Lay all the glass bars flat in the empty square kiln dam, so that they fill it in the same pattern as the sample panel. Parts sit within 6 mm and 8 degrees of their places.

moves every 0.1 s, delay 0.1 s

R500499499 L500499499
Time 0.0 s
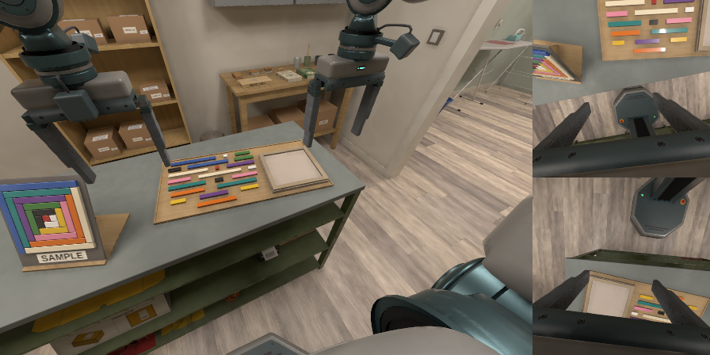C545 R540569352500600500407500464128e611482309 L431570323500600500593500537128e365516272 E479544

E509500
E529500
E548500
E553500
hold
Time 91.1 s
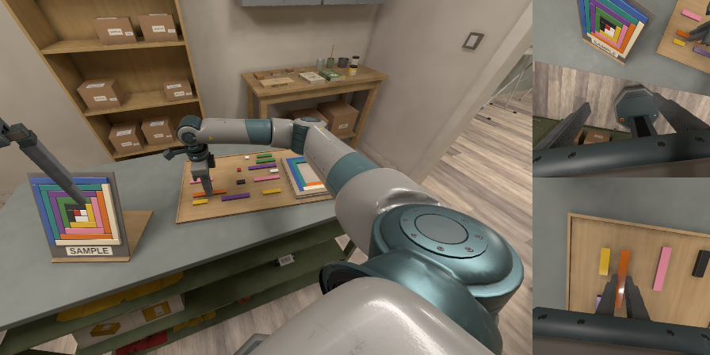C545 R446644374500600500480500598017e531580373 L406569292500600500577500564128e358516224 E460544

R503471500500501500500
R516462504500507500500
R533464507499514499500
R552474512498521499500
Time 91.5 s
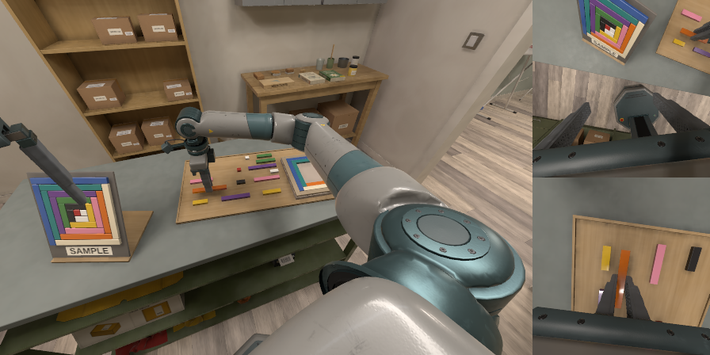C545 R449635375500600500485500599017e535576375 L407569292500600500577500564128e358516224 E460544

R565485515498524499500
R573493517498525499500
R576497518498525499500
R577498518498526499500
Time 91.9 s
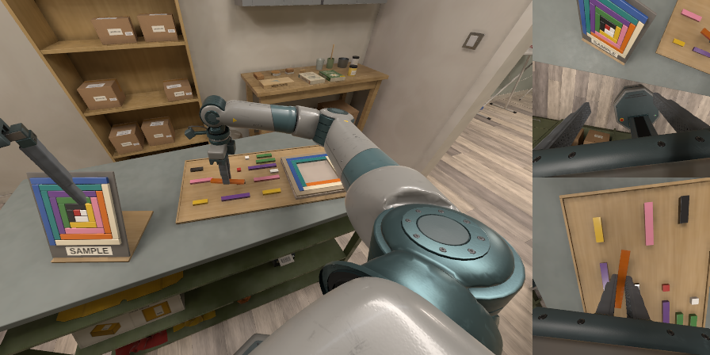C545 R466632379500600499508501600017e548575375 L406569292500600500577500564128e358516224 E460544

R577499518498526498500
R577499518498526498500
R577499517498525498500
R577499518498525498500
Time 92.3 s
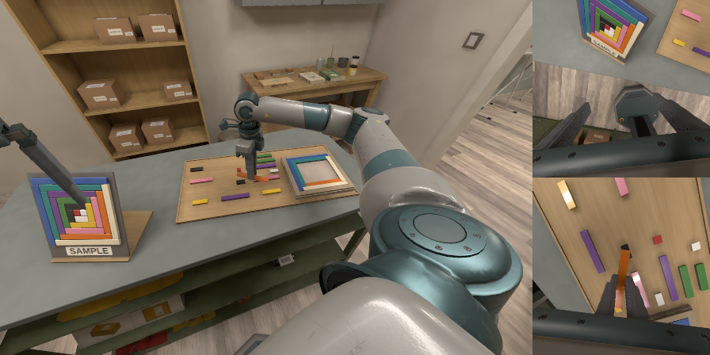C545 R489632385500600496534503594017e570573372 L406569292500600500577500564128e358516224 E460544

R577498518498525498500
R577498518498526498500
R576498518499526497500
R576498517499526497500
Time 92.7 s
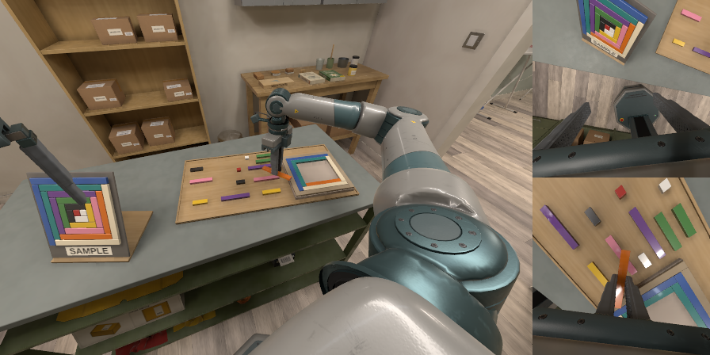C545 R513632391501600494558505581017e589569366 L406569292500600500577500564128e357516224 E460544

R576499517499525497500
R577498518499525497500
R577498518499525497500
R577498518499525497500
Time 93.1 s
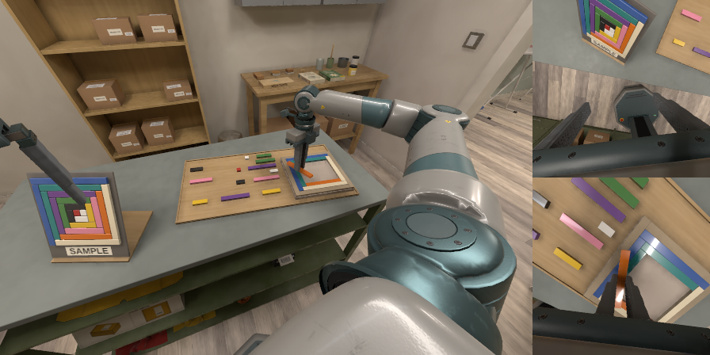C545 R538632398502600492580504560017e608563355 L406569292500600500577500564128e357516224 E460544

R576498518499525497500
R571498516499525497500
R563499514500525497500
R546503510501523497500
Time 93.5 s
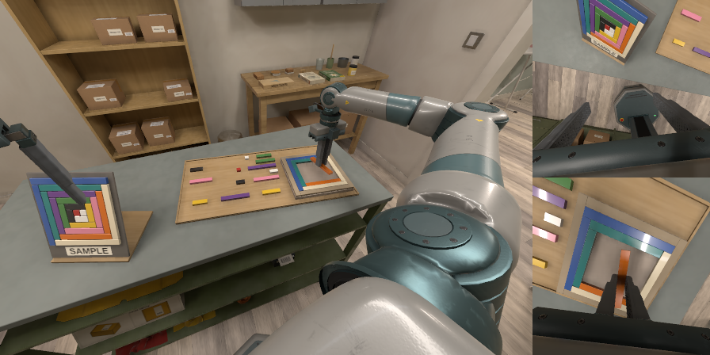C545 R558632403502599490591502540017e615560349 L406569292500600500577500564128e357516224 E460544

R528507506502519498500
R513507502502513499500
hold
hold
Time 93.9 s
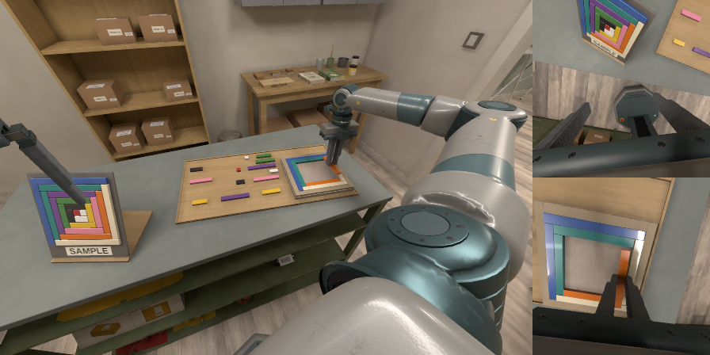C545 R567634406502600491598500521017e619557345 L406569292500600500577500564128e357516224 E460544

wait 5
R499498499
hold
hold
R500501499501500500500
R500505500
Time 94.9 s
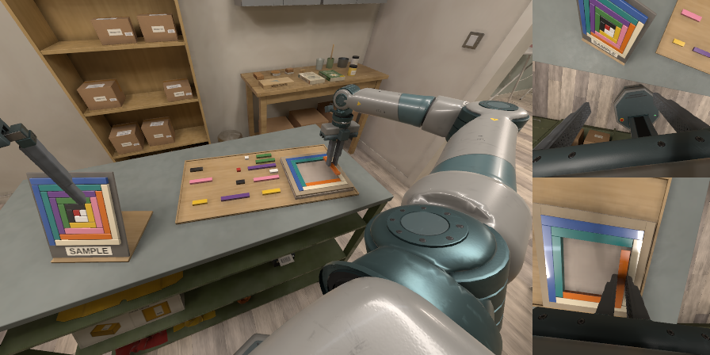C545 R567634406502600491598500520017e620557345 L406569292500600500577500564128e357516224 E460544

R500509500
R500510500502500500500
R500508501
R500505501
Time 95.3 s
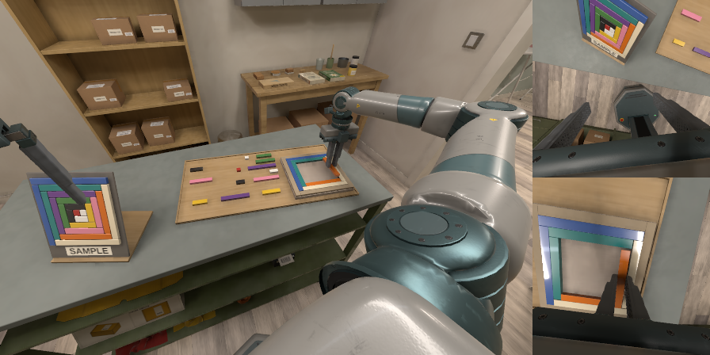C545 R567637406502600492598500520017e620557345 L406569292500600500577500564128e357516224 E460544

R500502501503500501500
R500501500504500501500
R502501499506500501500
R503501499506500501500
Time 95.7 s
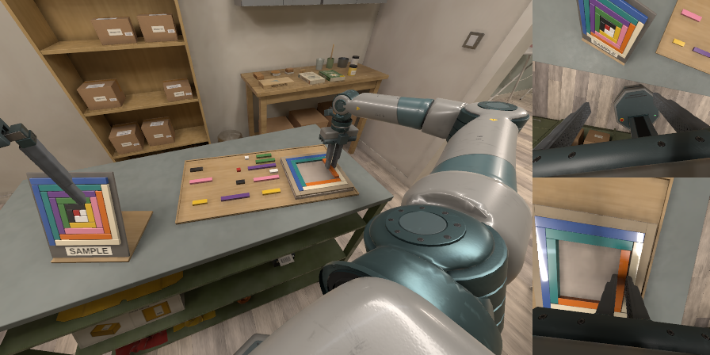C545 R567638406501600495598500520017e621557344 L406569292500600500577500564128e357516224 E460544

R502501499505500501500
hold
hold
hold
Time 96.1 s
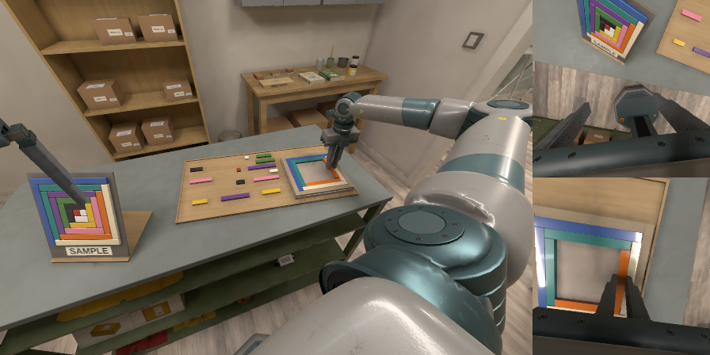C545 R568639407500600500598500520017e622556343 L406569292500600500577500564128e357516224 E460544

hold
R500499499500500500510
R500499499500500500506
hold
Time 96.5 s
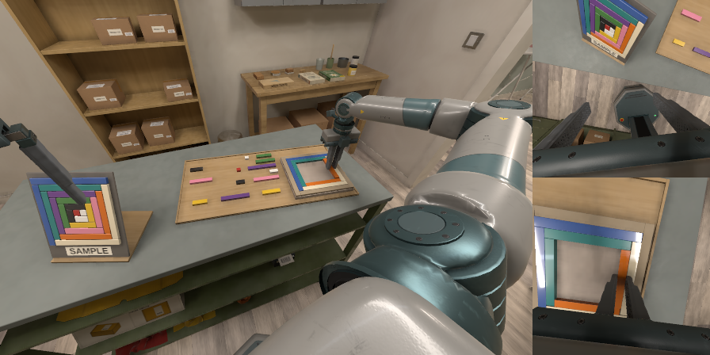C545 R568639407500600500598500520025e622555343 L406569292500600500577500564128e357516224 E460544

hold
R500498498
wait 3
R496487499500494500500
R490477500500488500500
R479475501500481500500
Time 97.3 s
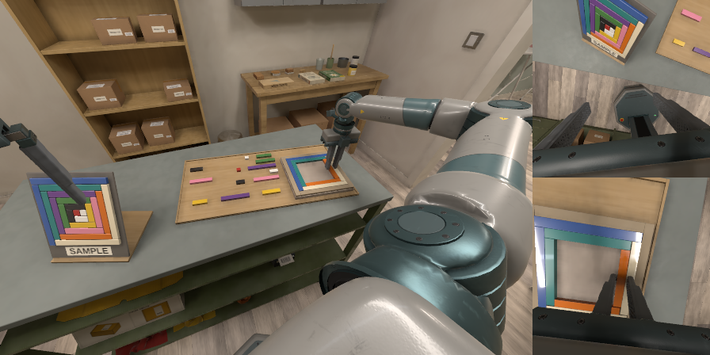C545 R568638407500600500597500523023e622555343 L406569292500600500577500564128e357516224 E460544

R469481502500477500500
R461489502500475500500
R456495503500474500500
R453497503500474500500e473515525
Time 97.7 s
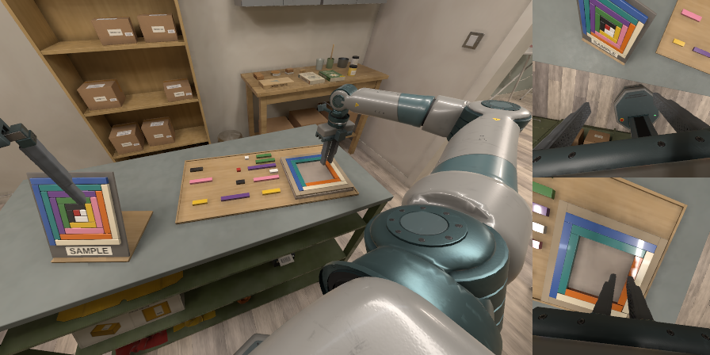C545 R560633407500600500591500541023e619557346 L406569292500600500577500564128e357516224 E460544

R452498503500474500500e470512526
R451498504501474500500e467513526
R452498504501474500500e467512525
R452498503500474500500
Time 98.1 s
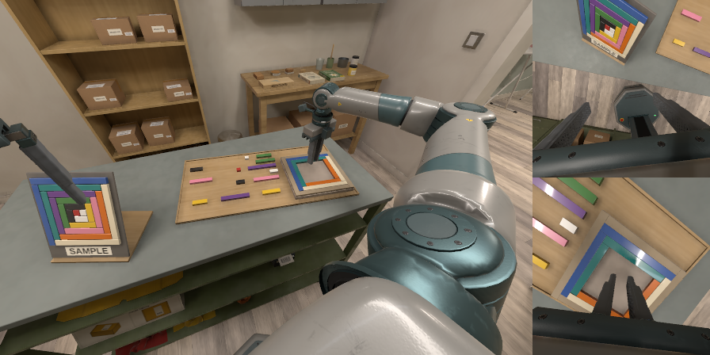C545 R544632409500600500574500567023e608562355 L406569292500600500577500564128e357516224 E460544

R452499503500474500500
R451498503500474500500
R451499503500474500500
R451499503500474500500
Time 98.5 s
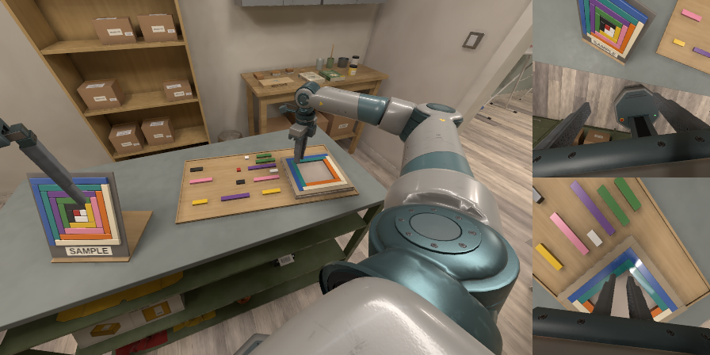C545 R532632410500600500556500583023e601565360 L406569292500600500577500564128e357516224 E460544

R452498503500474500500
R452498503501474501500
R452498503501474500500
R452499503501474500500
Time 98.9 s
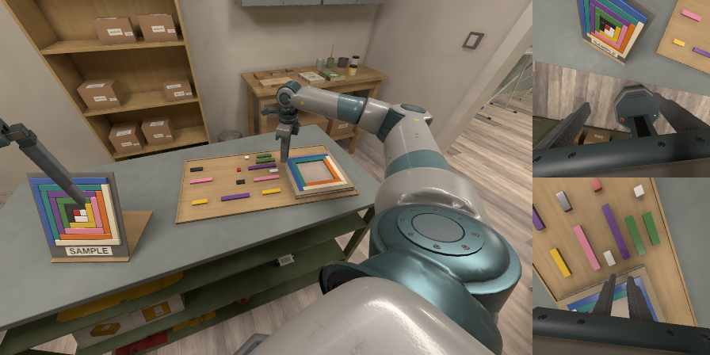C545 R517632411500600500531500595023e589568366 L406569292500600500577500564128e357516224 E460544

R452500503500474500500
R455505503500474500500
R460512503500475500500
R471517501501477500500
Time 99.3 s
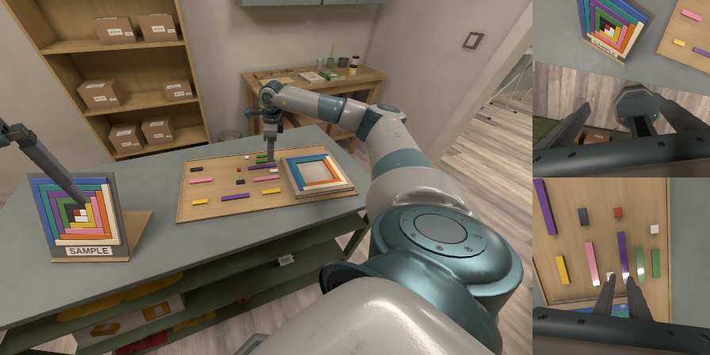C545 R503633413500600500504500600023e577570371 L406569292500600500577500564128e358516224 E460544

R482519500501481501500
R492515499501487501500
hold
hold
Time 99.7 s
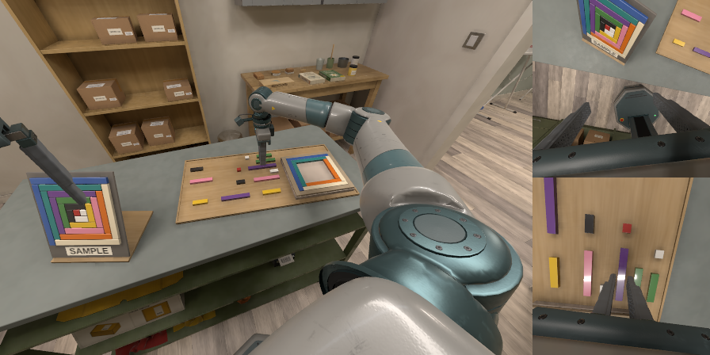C545 R496638413500600500482500598023e571573372 L406569292500600500577500564128e358516224 E460544

R499500499500499500500
hold
hold
R500502499
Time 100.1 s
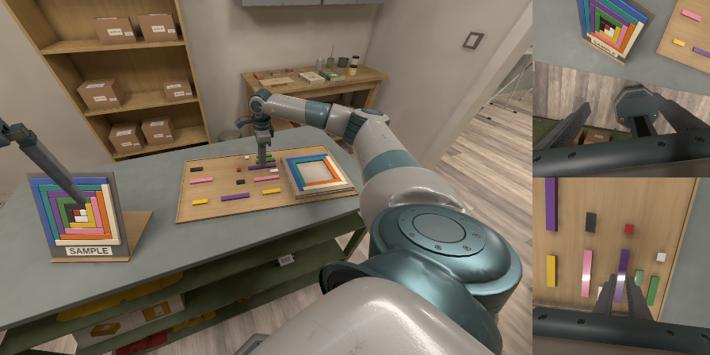C545 R495639413500600500480500598023e570573372 L406569292500600500577500564128e358516224 E460544

R500507499
R500511499
R500512499
hold
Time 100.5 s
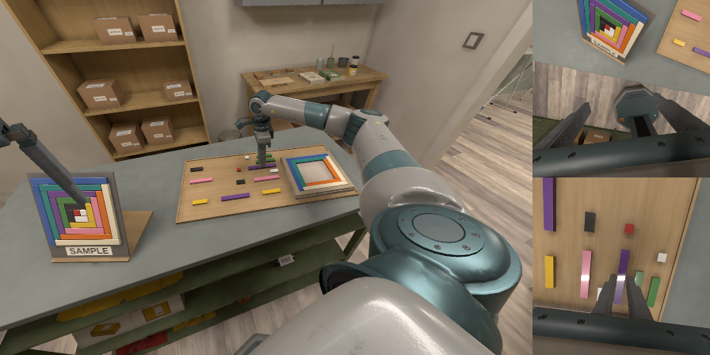C545 R495641413500600500480500598023e570574372 L406569292500600500577500564128e358516224 E460544

R500504498
hold
R500499498500500500478
hold
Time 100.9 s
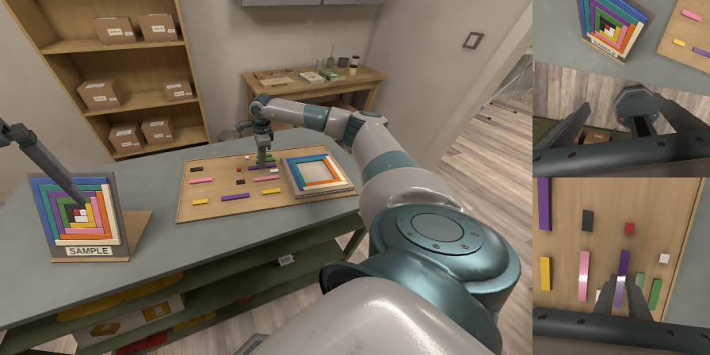C545 R495644413500600500480500598023e570575372 L406569292500600500577500564128e358516224 E460544

R500499499
hold
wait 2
R500484499
R503471499
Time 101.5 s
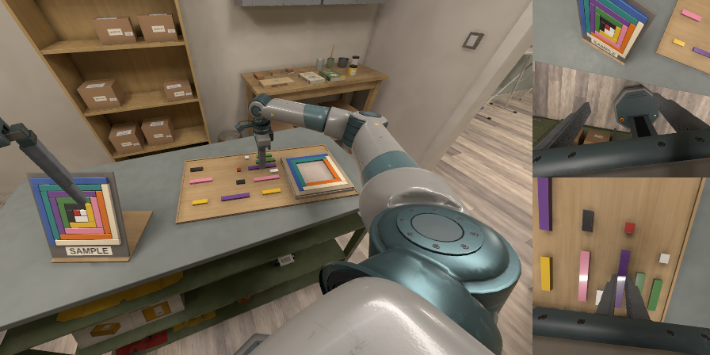C545 R495644413500600500480500598017e570575372 L406569292500600500577500564128e358516224 E460544

R516462499501500499500
R533463499501500497500
R552473499501500496500
R566485500501501496500
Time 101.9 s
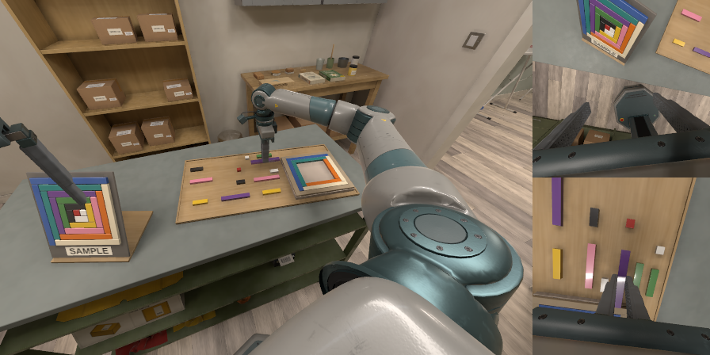C545 R502633414502600501480499598017e576570371 L406569292500600500577500564128e358516224 E460544

R573493500500500496500
R576497500500500496500
R577498500500500496500
R576498499501500495500
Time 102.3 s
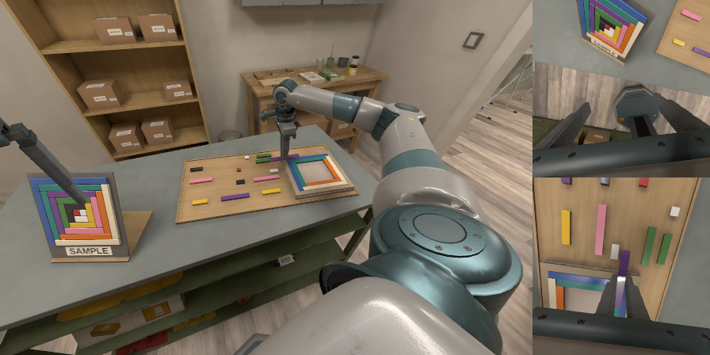C545 R522632414505600501480500598017e587568367 L406569292500600500577500564128e357516224 E460544

R572498499501500495500
R564499499
R547503499
R529507500500501500500
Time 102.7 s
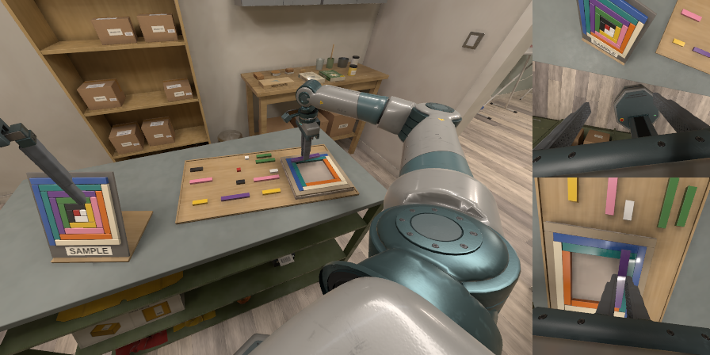C545 R545632415509600502480500598017e604564358 L406569292500600500577500564128e357516224 E460544

hold
R506504499
hold
hold
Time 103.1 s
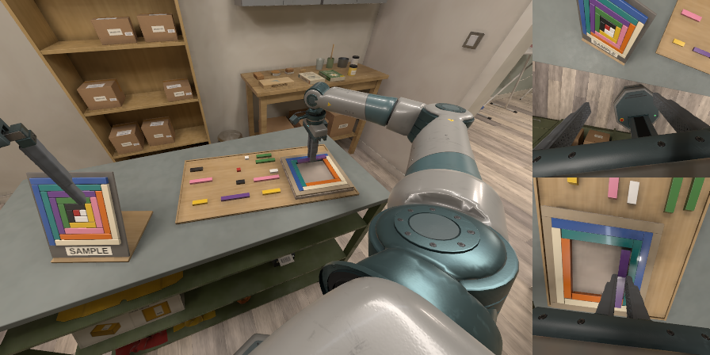C545 R548634415509600502481500598017e606563357 L406569292500600500577500564128e357516224 E460544

hold
hold
R499502500500499501500
R498505500
R498509500
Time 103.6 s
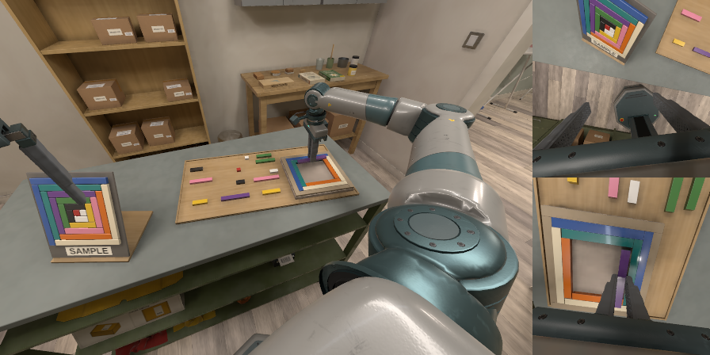C545 R548634415509600502480500598017e606563357 L406569292500600500577500564128e357516224 E460544

R498510499500499501500
R497508499
R497505499500500502500
R497503499500500503500
